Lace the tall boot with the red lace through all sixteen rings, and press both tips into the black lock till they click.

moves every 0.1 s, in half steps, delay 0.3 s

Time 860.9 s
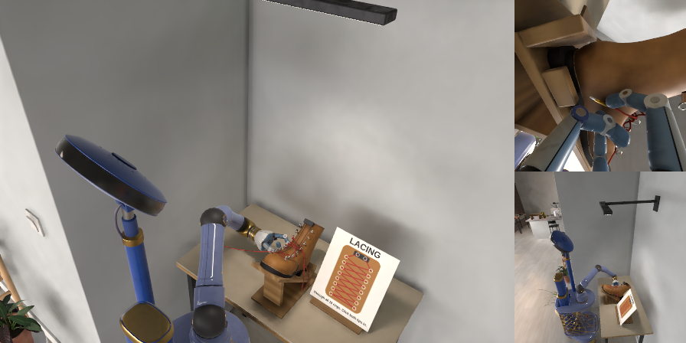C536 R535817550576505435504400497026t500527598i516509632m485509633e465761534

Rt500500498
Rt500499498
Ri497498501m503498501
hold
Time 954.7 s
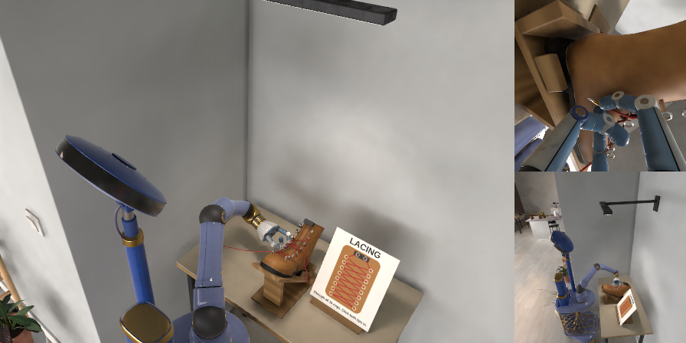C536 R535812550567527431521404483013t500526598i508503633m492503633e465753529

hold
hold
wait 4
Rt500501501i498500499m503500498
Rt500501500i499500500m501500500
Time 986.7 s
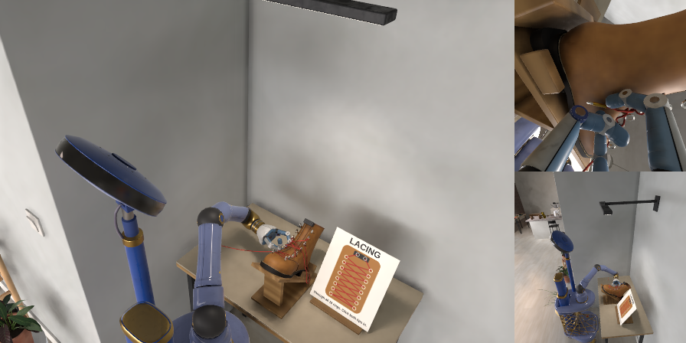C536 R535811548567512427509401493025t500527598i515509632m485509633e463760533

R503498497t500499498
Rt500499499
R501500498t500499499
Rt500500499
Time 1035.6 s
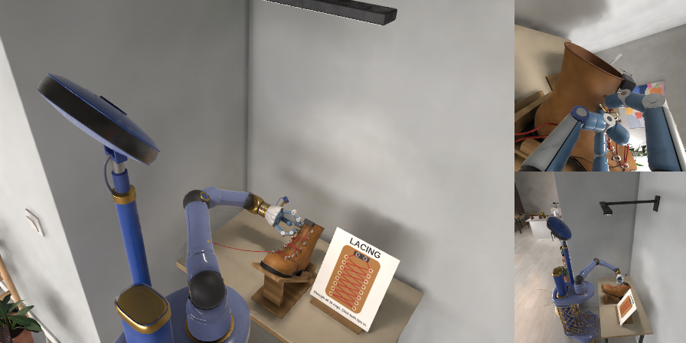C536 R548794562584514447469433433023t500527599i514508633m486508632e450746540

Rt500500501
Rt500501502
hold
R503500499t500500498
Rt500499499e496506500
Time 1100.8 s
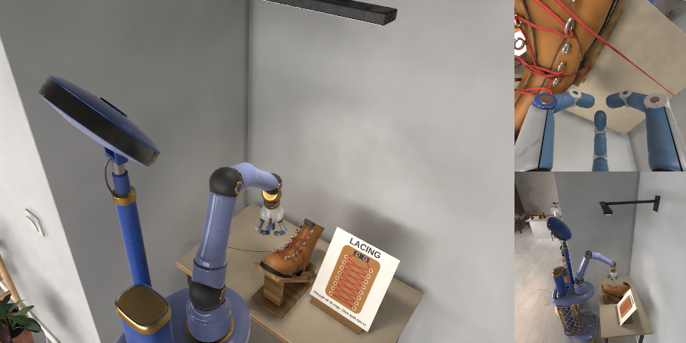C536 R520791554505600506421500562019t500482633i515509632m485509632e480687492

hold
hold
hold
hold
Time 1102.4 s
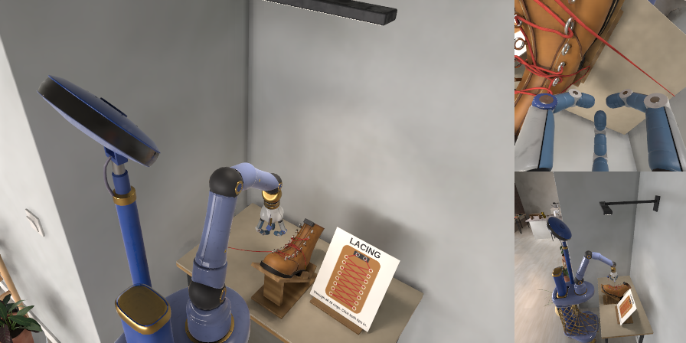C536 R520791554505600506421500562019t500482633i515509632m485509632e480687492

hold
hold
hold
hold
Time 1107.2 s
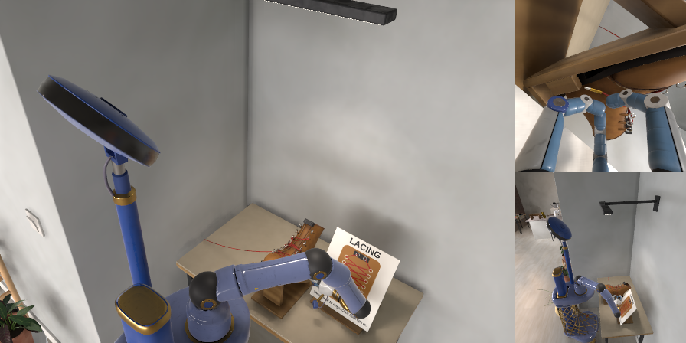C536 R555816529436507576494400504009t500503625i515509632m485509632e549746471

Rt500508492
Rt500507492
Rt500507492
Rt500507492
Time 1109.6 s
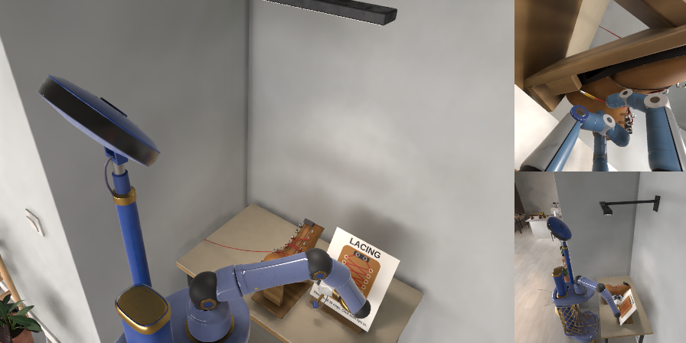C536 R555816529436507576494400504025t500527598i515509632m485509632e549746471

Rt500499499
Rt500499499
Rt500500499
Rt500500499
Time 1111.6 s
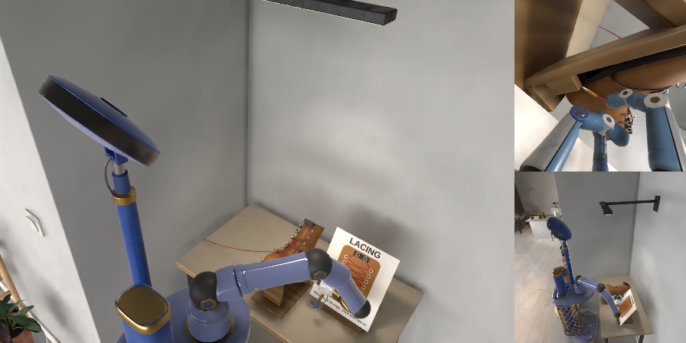C536 R555816529436507576494400504025t500527598i515509632m485509632e549746471

Rt500499499
Rt500499498
hold
hold
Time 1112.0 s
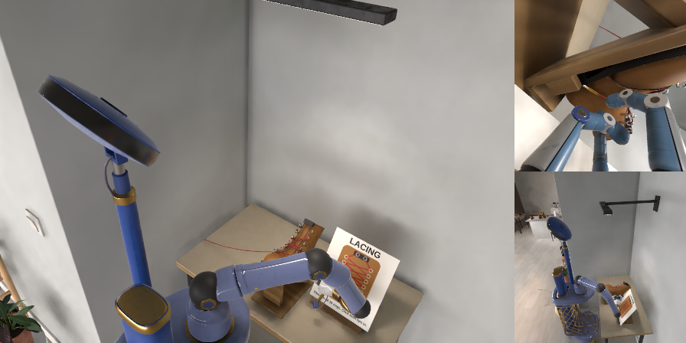C536 R555816529436507576494400504026t500527599i515509632m485509632e549746471

hold
Rt500501501
hold
Rt500501502
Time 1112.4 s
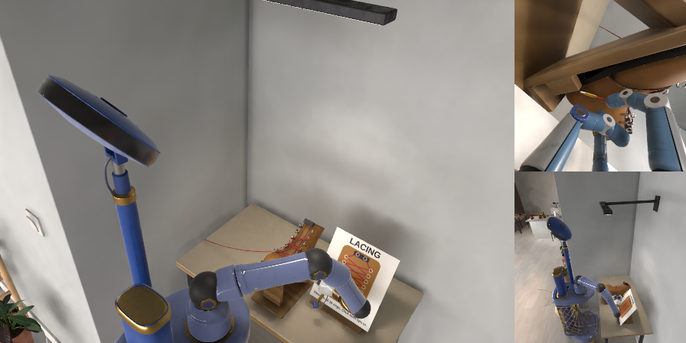C536 R555816529436507576494400504025t500526597i515509632m485509632e549746471

hold
Rt500499499
Rt500499499
Rt500499499
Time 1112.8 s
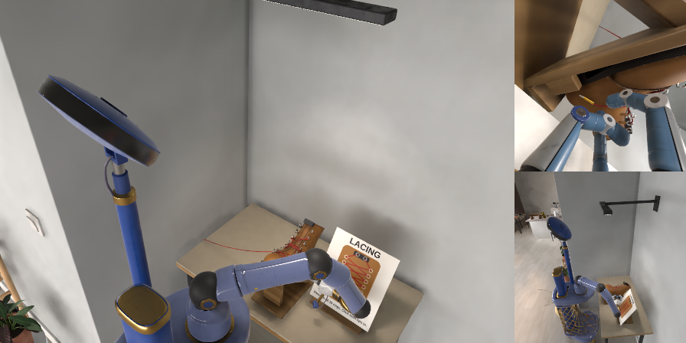C536 R555816529436507576494400504026t500527599i515509632m485509632e549746471

Rt500500499
hold
Rt500501500
Rt500500501
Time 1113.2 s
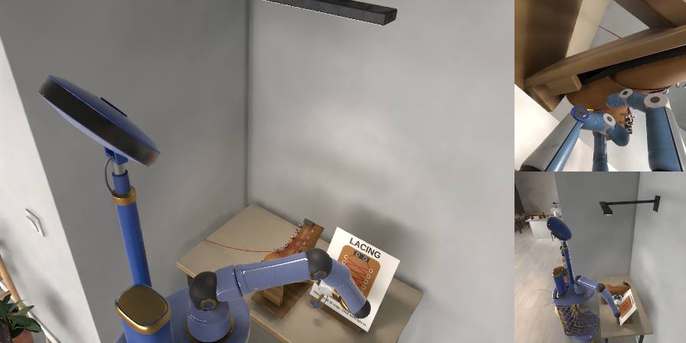C536 R555816529436507576494400504025t500527598i515509632m485509632e549746471

Rt500500502
Rt500500502
hold
Rt500500498
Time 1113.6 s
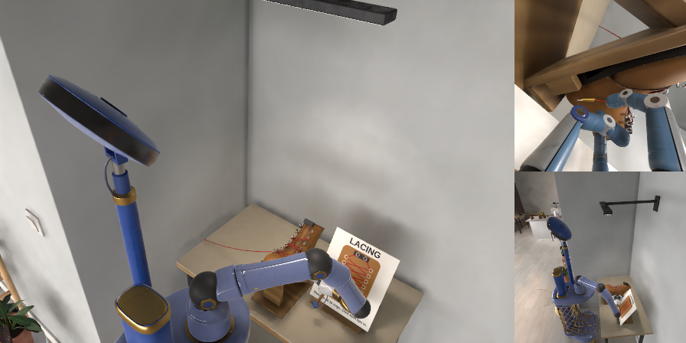C536 R555816529436507576494400504026t500527598i515509632m485509632e549746471

Rt500499498
hold
Rt500500499
hold
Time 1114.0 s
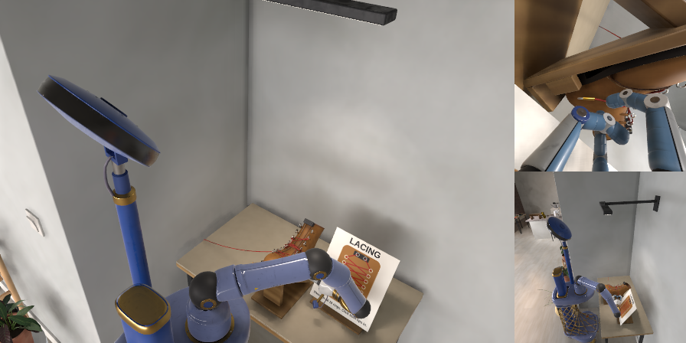C536 R555816529436507576494400504025t500527598i515509632m485509632e549746471

Rt500501500
Rt500500501
Rt500500502
Rt500501502
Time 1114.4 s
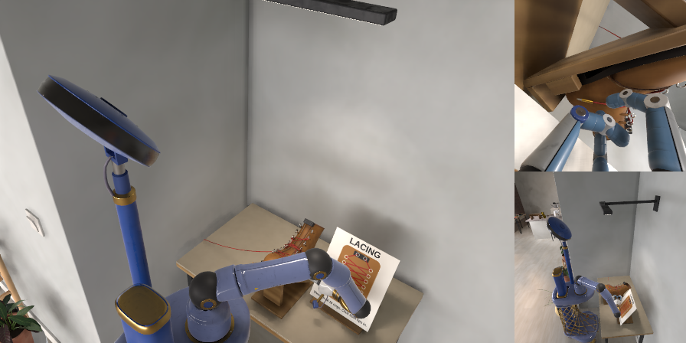C536 R555816529436507576494400504025t500527597i515509632m485509632e549746471

Rt500501501
Rt500500498
R498494504497494497500t500499499e500496500
R495488511493486492500t500499499e497486501
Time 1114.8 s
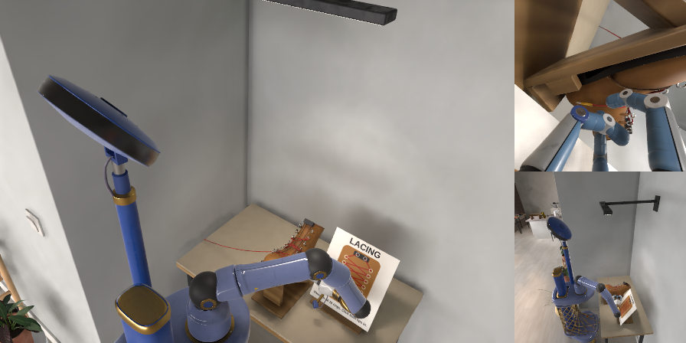C536 R555816529436507576494400504026t500527599i515509632m485509632e549746471

R494484517488480488500e492478518
R494482519484476486500e488476532
R489486519489480491500
R486494516495490496500t500500501
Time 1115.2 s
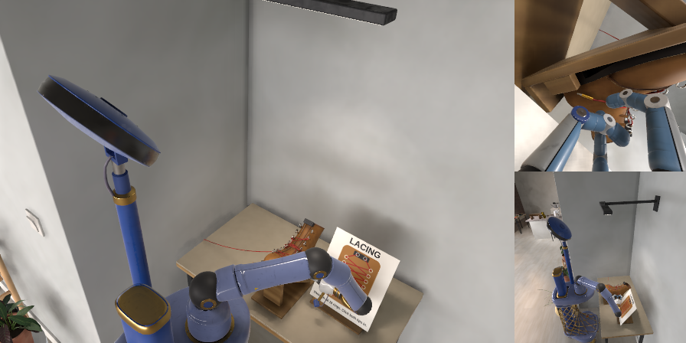C536 R555814531430514570489401509025t500527598i515509632m485509632e548744472

R490500508t500501501
Rt500501502
hold
Rt500499498
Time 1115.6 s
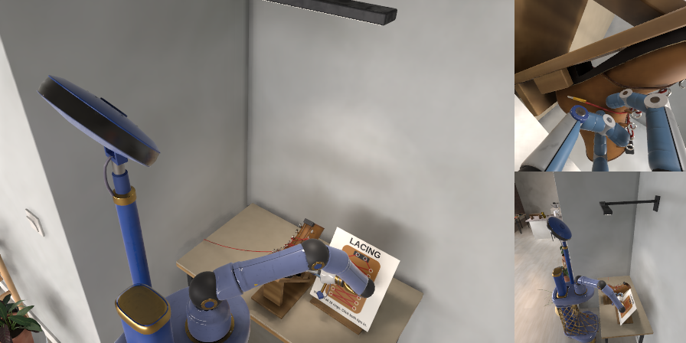C536 R552812534425521562483402513025t500527598i515509632m485509632e546741476

Rt500499499
Rt500499499
Rt500500499
R499500502t500500499
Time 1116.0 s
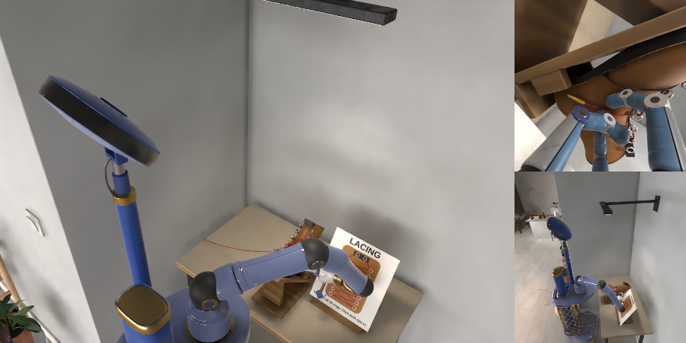C536 R552812534425521562483402513026t500527599i515509632m485509632e546741476

R497500503t500501500
R497500503t500500501
R497500503t500500502
Rt500500502
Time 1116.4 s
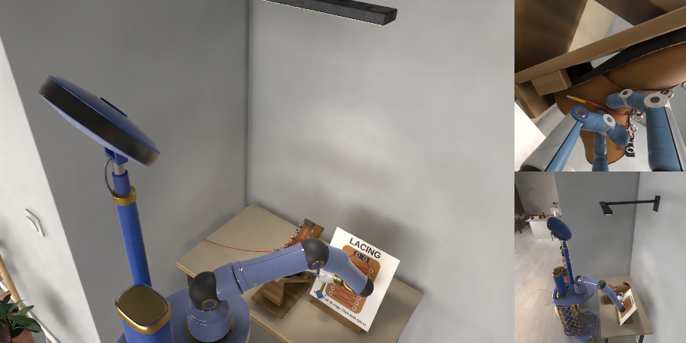C536 R552812535425521562483402513025t500527598i515509632m485509632e546741476

R500500500
Rt500500498
Rt500499498
hold
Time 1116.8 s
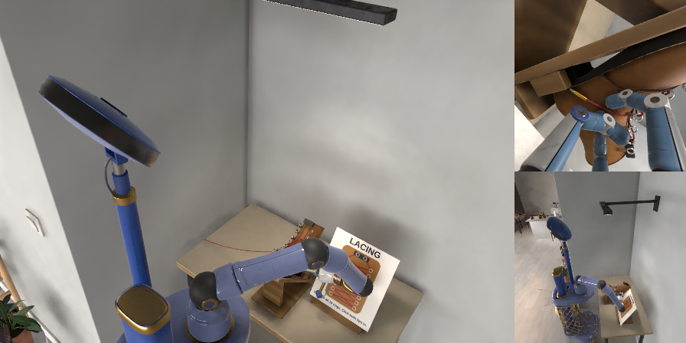C536 R552812535425521562483402512025t500527600i515509631m485509632e546741476

Rt500500499
hold
Rt500501500
Rt500500501
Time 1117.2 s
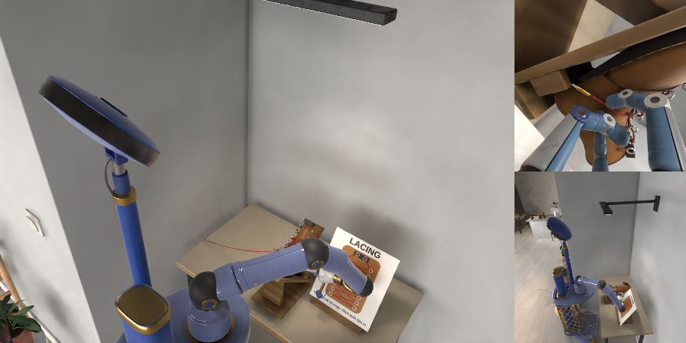C536 R552813535425521562484402513025t500527598i515509632m485509632e546741476

Rt500500502
Rt500500502
hold
Rt500500498
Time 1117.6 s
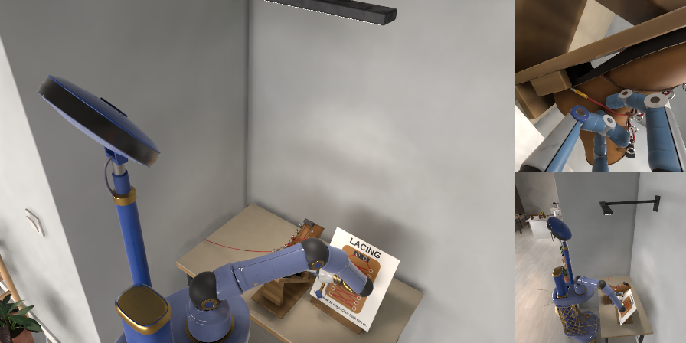C536 R552813535425521562484402513025t500527598i515509632m485509632e546741476

Rt500499498
hold
hold
hold
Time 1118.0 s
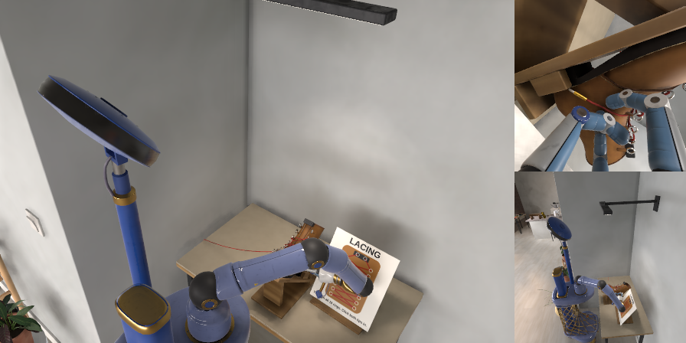C536 R552813535425521562484402513025t500527599i515509632m485509632e546741476

Rt500501500
Rt500501501
hold
Rt500501502
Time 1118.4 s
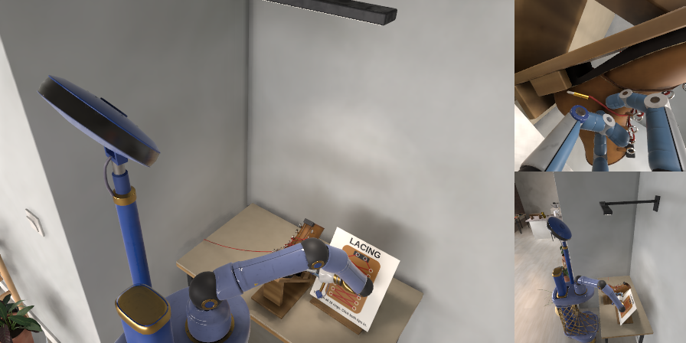C536 R552813535425521562484402513025t500526598i515509632m485509632e546741476

hold
Rt500499499
Rt500499499
hold
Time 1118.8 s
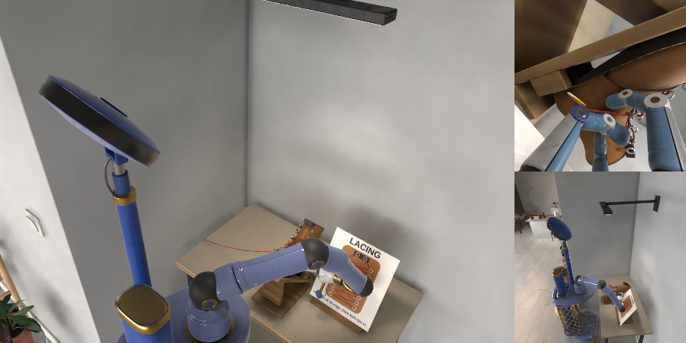C536 R552813535425521562483402513026t500528599i515509632m485509632e546741476

Rt500500499
hold
hold
Rt500500501
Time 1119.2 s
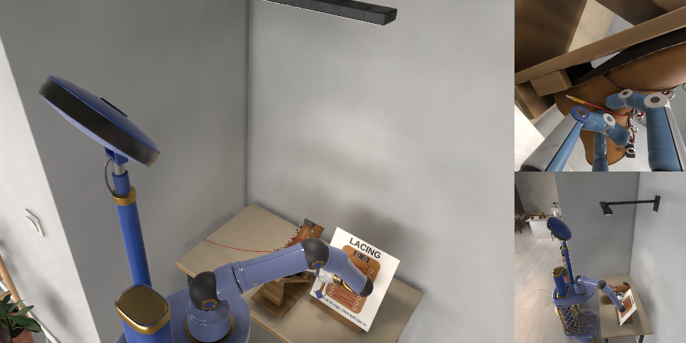C536 R552813535425521562484402513025t500527599i515509632m485509632e546741476

hold
Rt500501502
hold
Rt500500498
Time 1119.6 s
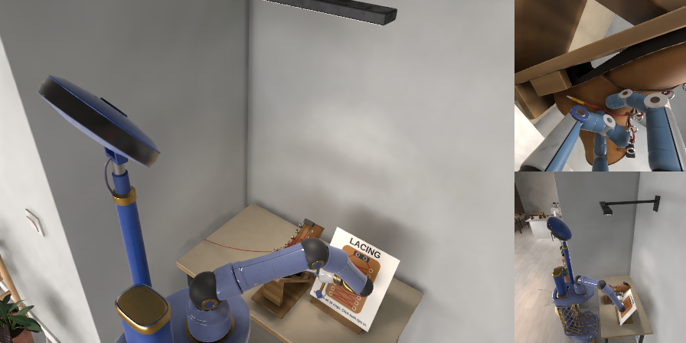C536 R552813535425521562484402513025t500527598i515509632m485509632e546741476

Rt500499499
hold
Rt500499499
Rt500500499
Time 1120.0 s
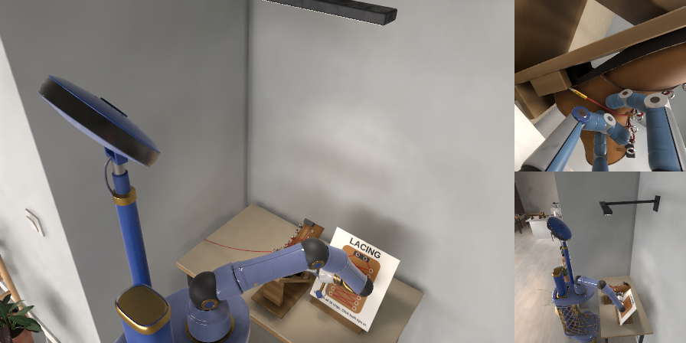C536 R552813535425521562484402513025t500527598i515509632m485509632e546741476

Rt500501500
hold
Rt500501502
Rt500500502
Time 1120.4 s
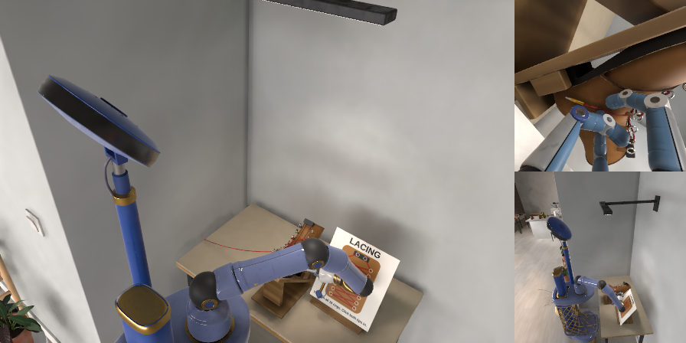C536 R552813535425521562484402513025t500527597i515509632m485509632e546741476

hold
R501498503498500499500t500499499
R505498504494496495500
R507496508489492491500
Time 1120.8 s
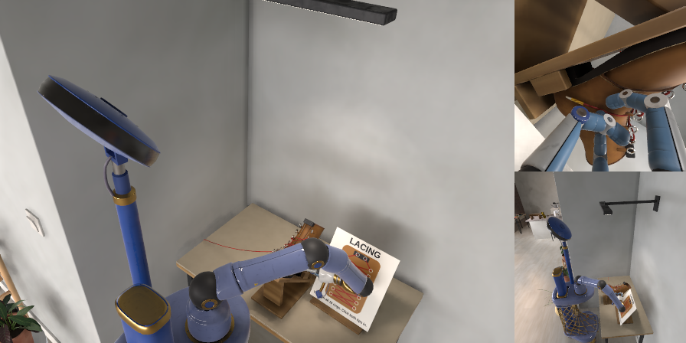C536 R552813535425521562483402513026t500528600i515509632m485509632e546741476

R507496510490492489500t500500498
R503498508491496491500t500500499
R501500503495498496500t500501500
Rt500500501
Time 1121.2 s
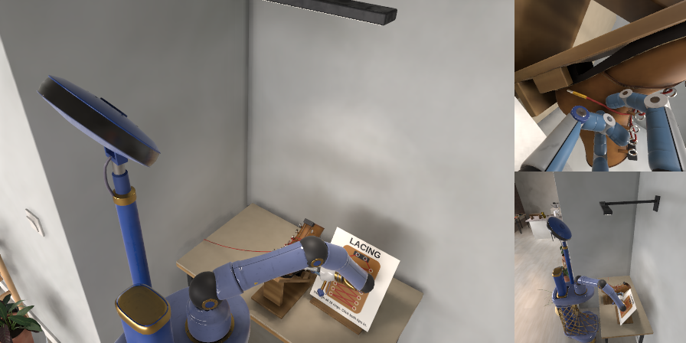C536 R553812536423527558479404517025t500527598i515509632m485509632e545739479

Rt500500502
Rt500500502
hold
Rt500500498
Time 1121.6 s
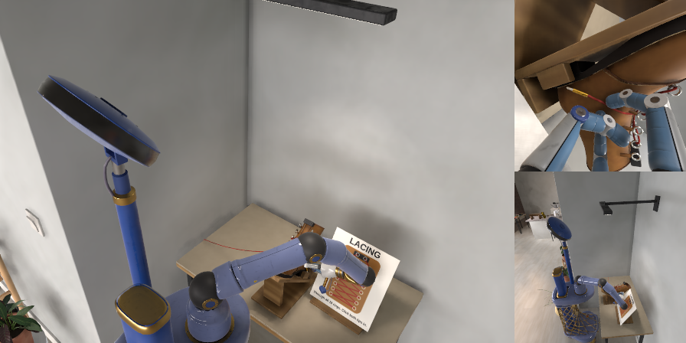C536 R553812536423531556476405519026t500527598i515509632m485509632e545739480

R499500502t500499498
R497500501
R497500503
R497500503
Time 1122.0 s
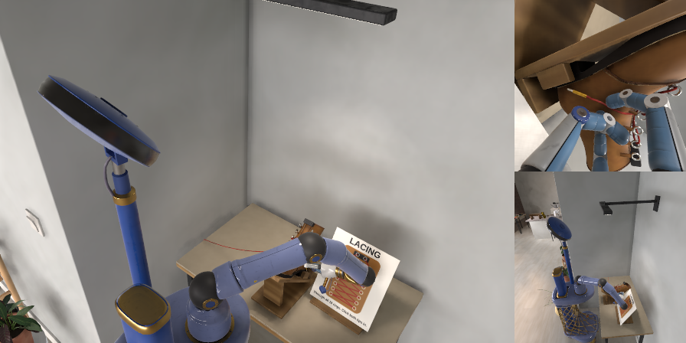C536 R553812536423531556476405519026t500527599i515509632m485509632e545739480

R500500500t500501500
Rt500501501
hold
Rt500501502
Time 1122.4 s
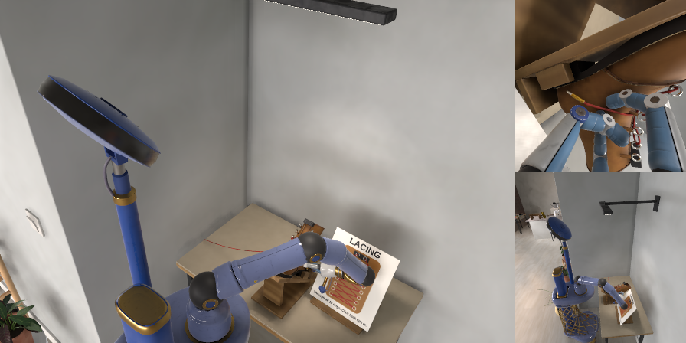C536 R553812537423531556476405519025t500527598i515509632m485509632e545738480

hold
Rt500499498
Rt500499499
Rt500499499
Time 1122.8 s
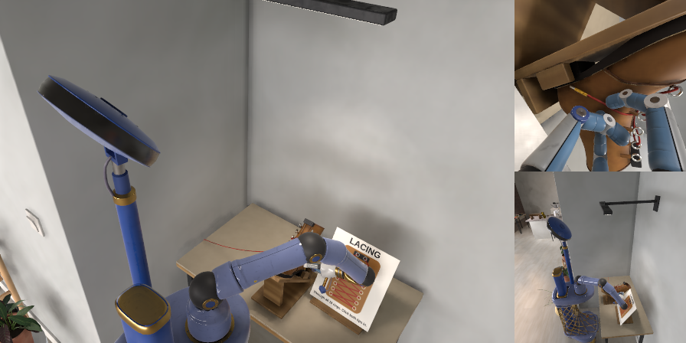C536 R553812537423531556476405519026t500528599i515509632m485509632e545739480

Rt500500499i497498501m503498501
Rt500500499
Rt500501500i497498501m503498501
Rt500500501i497498501m504498500
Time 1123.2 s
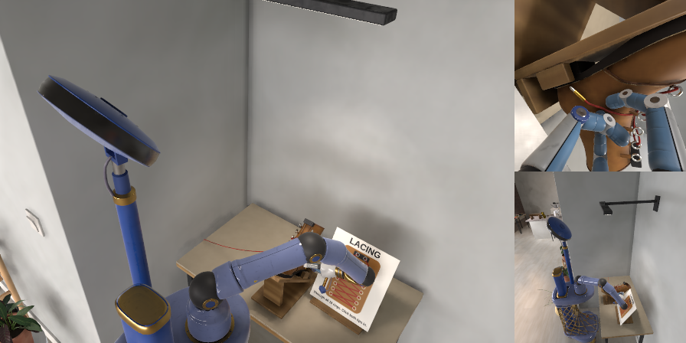C536 R553812537423531556476405519025t500527598i515509632m485509633e545739480

Rt500500502i497498501m505497499
Rt500500502i497498501
Ri496498501m505497498
Rt500500499i496498500m505497498
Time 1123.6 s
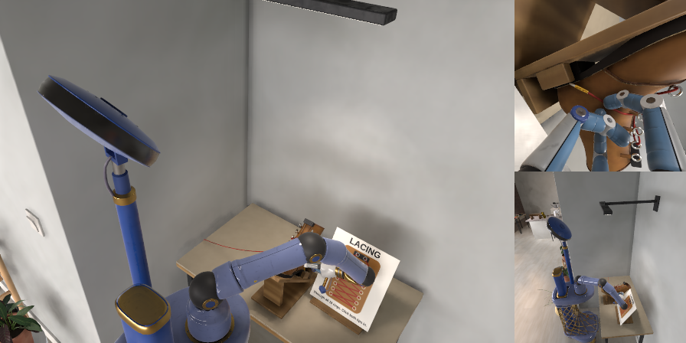C536 R553812536423531556476405519019t500527598i511506633m489506633e545739480

Rm505497497
Rm505497497
Rt500499499m505497497
Rm506498497
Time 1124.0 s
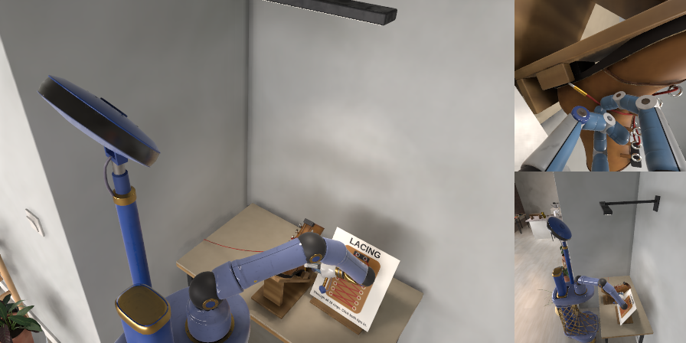C536 R553812536423531556476405519013t500527599i508504634m494503632e545739480

Rt500500501i497500499m506498497
Rt500501501m506498496
Rt500501501
Rt500501501m506498496
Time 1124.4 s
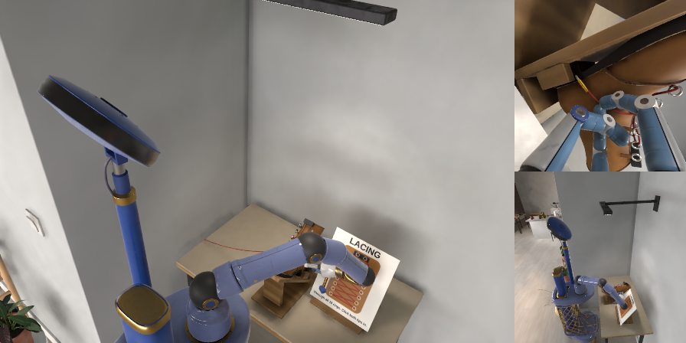C536 R553812537423531556476405519011t500527598i508503634m495502632e545739480

R498496499498500499500
R497490501497500497500t500499499
R496486500495500496500t500499499m506498496
R496486500495498496500
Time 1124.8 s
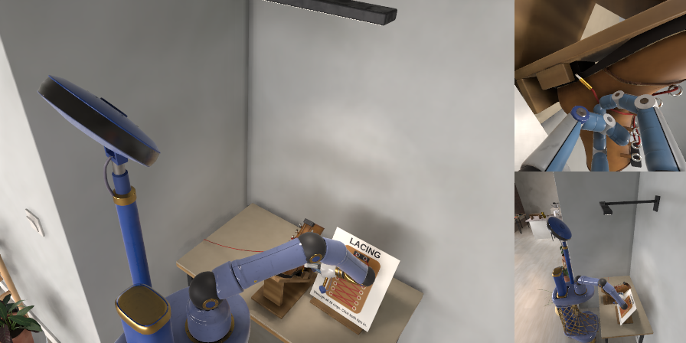C536 R553812536423531556476405520012t500528599i508503634m495502632e544738480

R495484502496498494500t500500499m506498496
R494486504496500494500
R493486501i496501499
R493486501497500497500t500500501
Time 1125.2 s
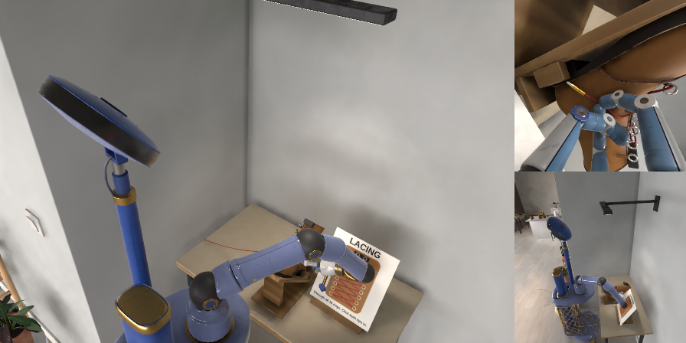C536 R552810536424535555473406522011t500527599i509502634m495501632e543733481

R493484501496500494500m507499496
R490482502496500494500t500501502i497503500m507500496
R490482502495500496500m508501495
R491482505495500496500t500500499m508501496
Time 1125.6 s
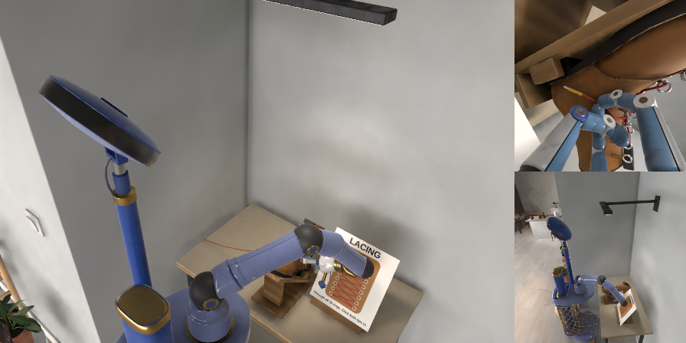C536 R551807537426540554469408525012t500527598i509498633m496497631e540729481

R491484505t500499499m508501496
Rm508501495
Rt500499499i497506501
hold
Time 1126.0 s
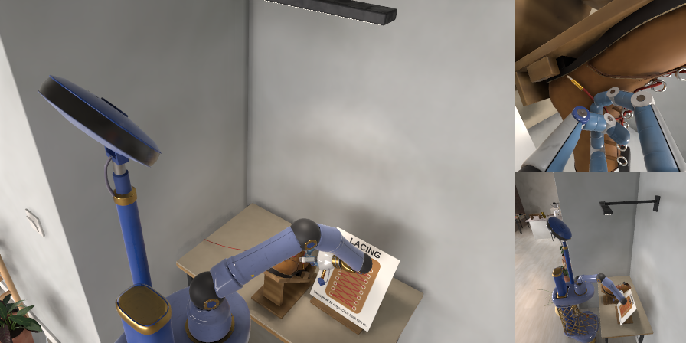C536 R550804537428544553466410528013t500527598i510494632m497497630e538724481

Rm507500495
Rt500501501
hold
Rt500501502i497504501
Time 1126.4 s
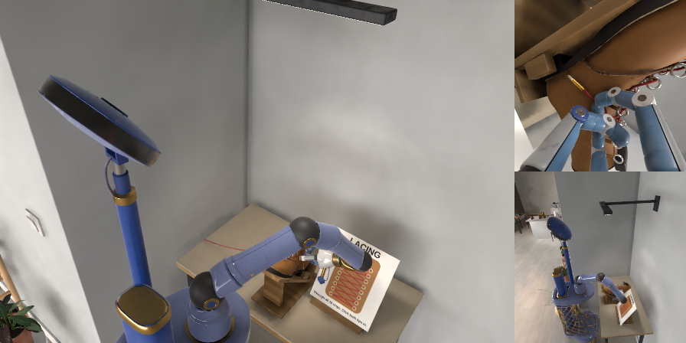C536 R550804537427544553466410528012t500527597i511495631m498497630e538724481

hold
Rt500499499
Rt500499499
Rt500499499m507500496
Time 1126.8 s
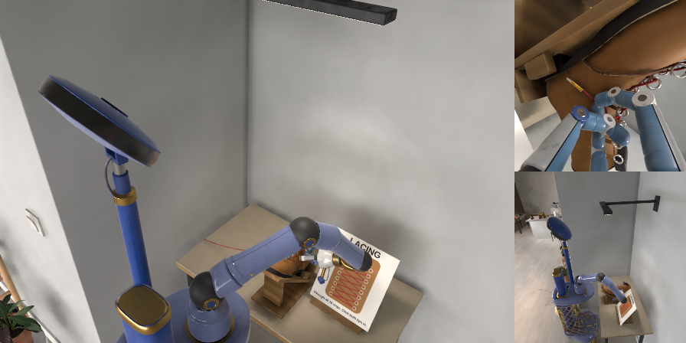C536 R550804537427544553466410528013t500528599i511495631m498497630e538724481

Rt500500499i498504501
hold
Rt500501500
Rt500500501
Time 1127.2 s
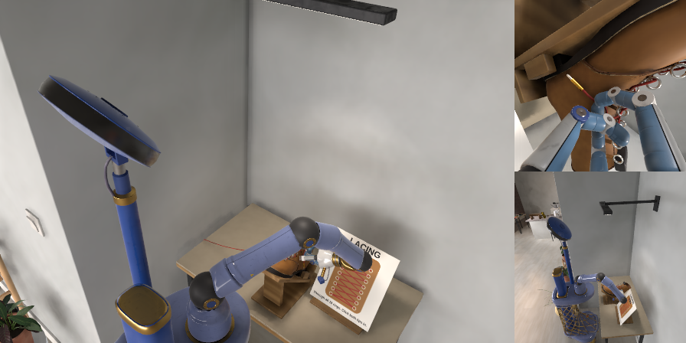C536 R550804537427544553466410528012t500527598i511494631m498497630e538724481

Rt500500502
Rt500500502i498503501
hold
R495500502t500500498
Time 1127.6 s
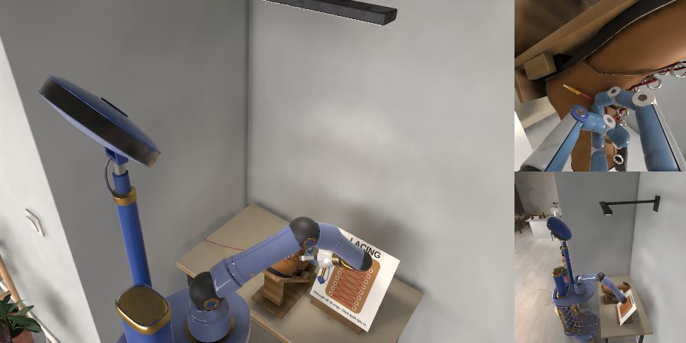C536 R550804537427544553466410528013t500527598i511494631m498497629e538724481

Rt500499498
hold
Rt500500499m507500496
hold
